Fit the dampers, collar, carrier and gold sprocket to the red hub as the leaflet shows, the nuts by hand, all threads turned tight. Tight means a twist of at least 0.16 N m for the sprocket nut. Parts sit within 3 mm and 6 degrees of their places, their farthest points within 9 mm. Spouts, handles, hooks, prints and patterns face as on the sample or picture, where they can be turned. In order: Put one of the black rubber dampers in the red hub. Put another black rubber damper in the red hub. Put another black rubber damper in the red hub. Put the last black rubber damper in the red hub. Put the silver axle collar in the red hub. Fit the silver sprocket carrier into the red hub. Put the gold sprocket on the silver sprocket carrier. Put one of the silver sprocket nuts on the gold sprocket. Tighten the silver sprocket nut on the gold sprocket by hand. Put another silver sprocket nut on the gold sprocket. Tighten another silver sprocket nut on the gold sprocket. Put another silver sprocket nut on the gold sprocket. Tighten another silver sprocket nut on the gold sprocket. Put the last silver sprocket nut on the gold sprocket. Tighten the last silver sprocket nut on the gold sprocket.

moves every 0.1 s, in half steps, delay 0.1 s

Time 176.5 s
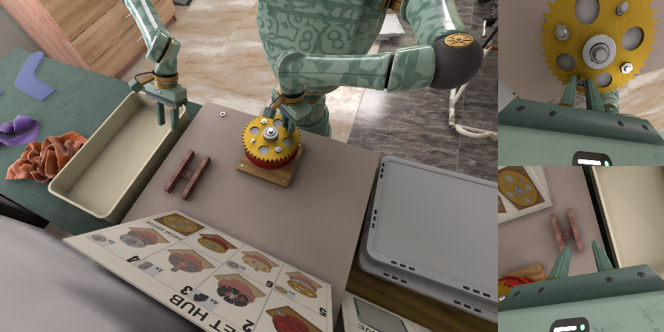C560 R423644370477590462413499550041e411580456 L515653367500600500465500594018e581581346

L498508502500618500500
L498508502500618500500
L498508502500618500500
L500508502500618500500
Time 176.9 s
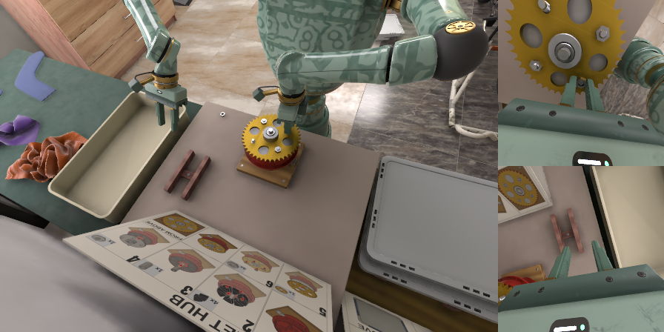C560 R423644369477590462413499550041e411580456 L515653367500600500549500587018e580577347

L499508504500618498500
L499508504500620498500
L499508504500620500500
L499508504500620498500
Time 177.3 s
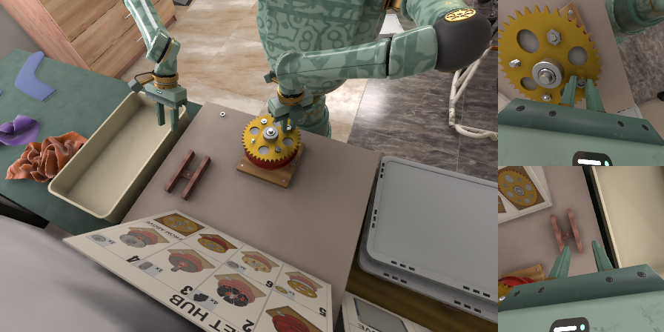C560 R423645369477590462413499550041e411580456 L515653367500600500598500519018e579573348

L499508504500616498500
L501508504500600498500
L501508504500570498510
L501508504500516498507
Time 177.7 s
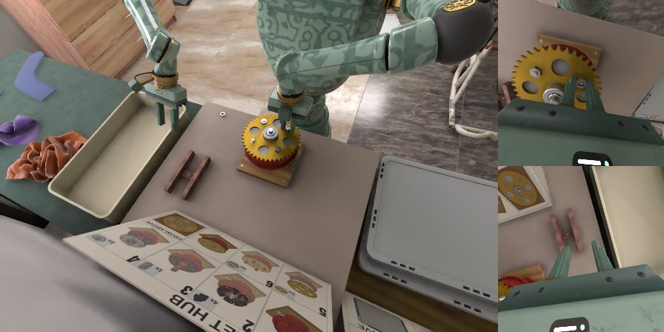C560 R423645369477590462413499550041e411580456 L514653367500600499584500445019e578570349

L500504502500460500500
L500498500500422500500
L502496500500400500500
L502498500500392500500
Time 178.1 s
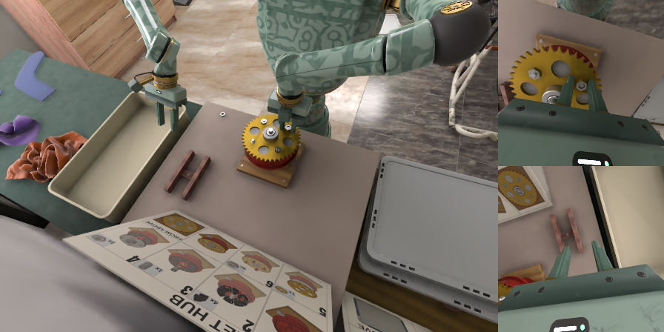C560 R423644369477590462413499550041e411580456 L515654367500600500597500476025e578572349

L500498500500388502500
L500498500500390502500
L502498502500390500500
L500498502500390500500
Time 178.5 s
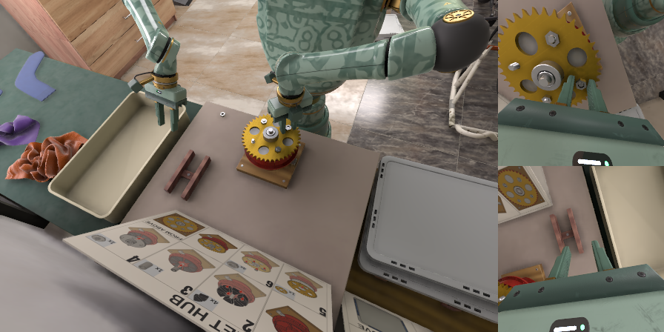C560 R423645369477590462413499550041e411580456 L515654367500600500577500564025e579576348

L500498500500390500500
L500498500500390500500
L500500500500390500500
L500500500498390500500
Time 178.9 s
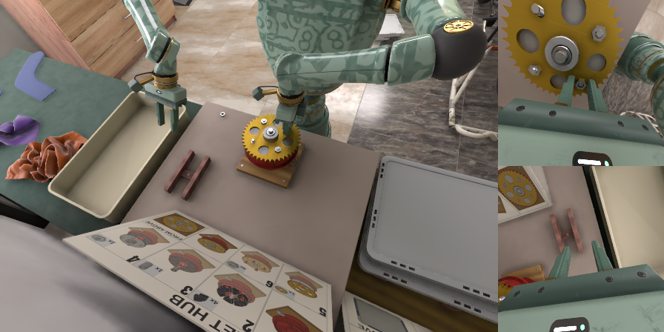C560 R423645369477590462413499550041e411580456 L515654367500600501515499599025e580580347

L502500502498390500500
L502498502500390502500
L500498500500388502500
L500500500500390500500
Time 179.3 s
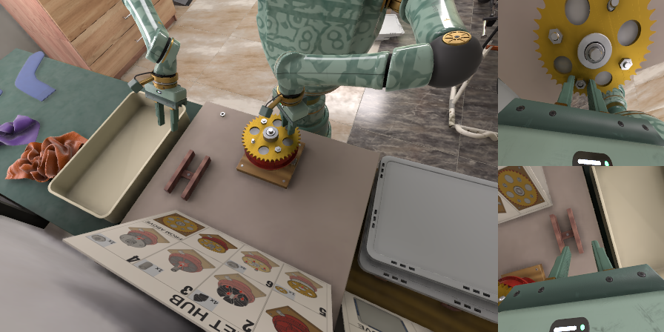C560 R423645369477590462413499550041e411580456 L515654367500600500438500578025e582584346

L500500502500390500500
L500500502500390500500
L502500500500390500500
L502500500500390500500
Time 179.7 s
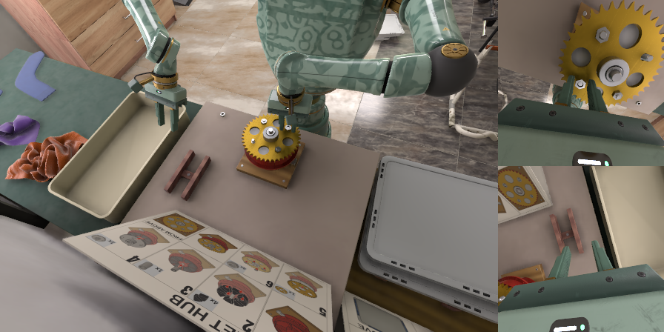C560 R423645369477590462413499550041e411580456 L515654367500600500400500507025e582590346

L500500502500390500500
L500498502500390500500
L500498500500388500500
L502500500500390500500
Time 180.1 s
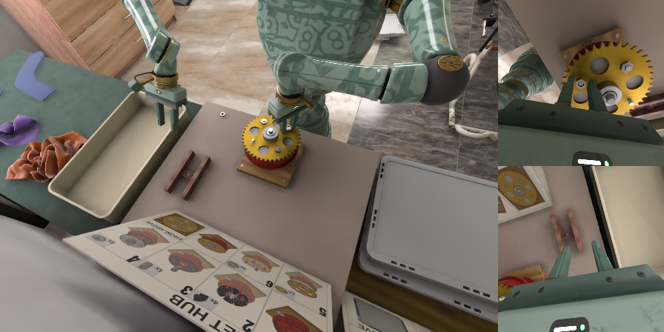C560 R423645369477590462413499550041e411580456 L515654367500600500428500431025e583596346

L502500500500394500500
L502500502500408500500
L500500502500434500475
L500500500500488500500
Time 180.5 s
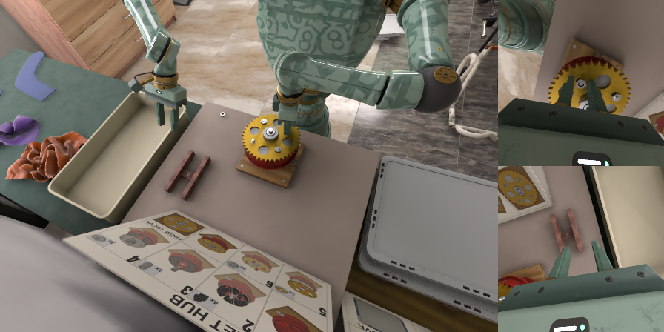C560 R423645369477590462413499550041e411580456 L515654367500600500496500400018e583602347

L500498500500540500500
L500500500500580500500
L500500500500602500500
L500500500500610500500
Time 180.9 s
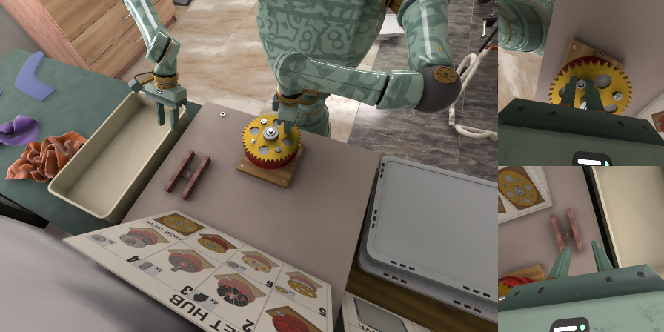C560 R423644369477590462413499550041e411580456 L515654367500600500458500409018e583597346

L500500500500610500500
L500500500500608500500
L500500500500608500500
L500500500500610500500
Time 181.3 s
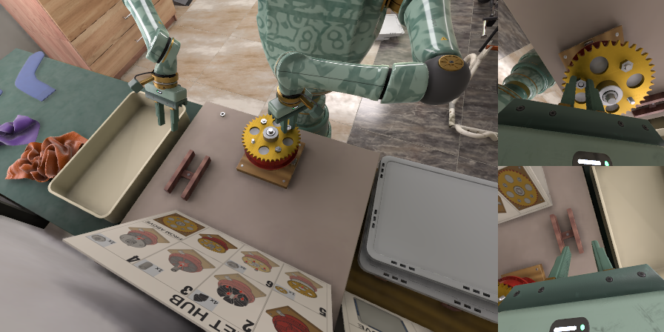C560 R423645369477590462413499550041e411580456 L515654367500600500402500478018e583591346

L500500500500610500500
L500500500498608500500
L500502500498608500500
L500502500500608500500
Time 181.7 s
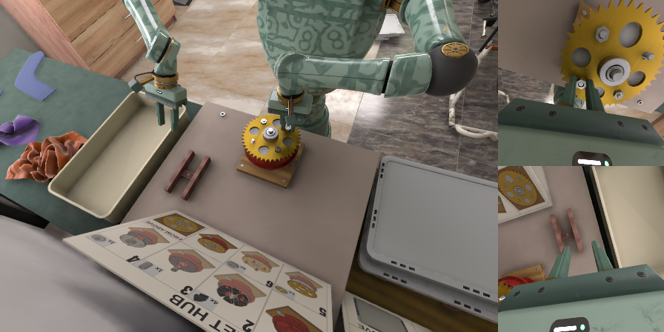C560 R423645369477590462413499550041e411580456 L515654367500600500417500556018e582585346

L500502500500610500500
L500502500500608500500
L500502500500610500500
L500502500500608500500
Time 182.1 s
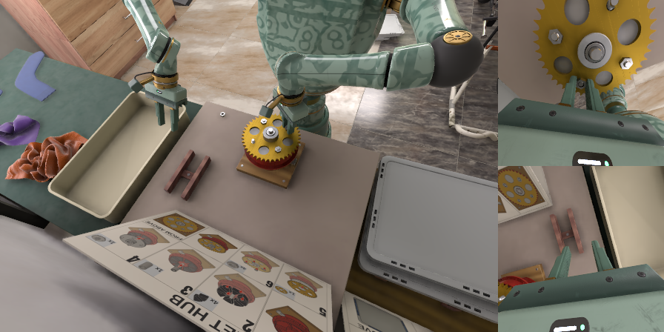C560 R423645369477590462413499550041e411580456 L515654367500600500474500597018e581580347

L500502502500608500500
L500502502500608500500
L500502502500608500500
L500502502500608500500
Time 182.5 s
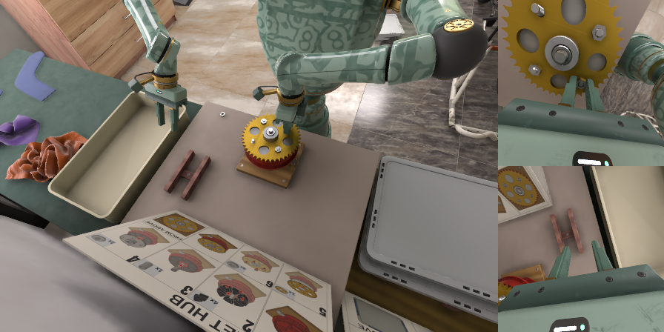C560 R423645369477590462413499550041e411580456 L515654367500600500561500580018e580576347

L500502502500610500500
L500504502500610500500
L500504502500606500500
L500504502500590500500
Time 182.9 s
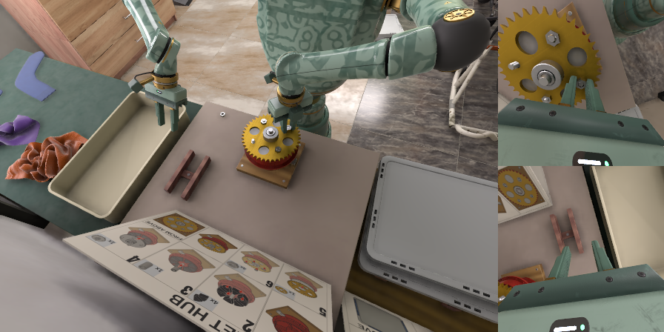C560 R423645369477590462413499550041e411580456 L515654367500600500599500511018e578573348

L500504502500570500500
L500504502500542500500
hold
hold
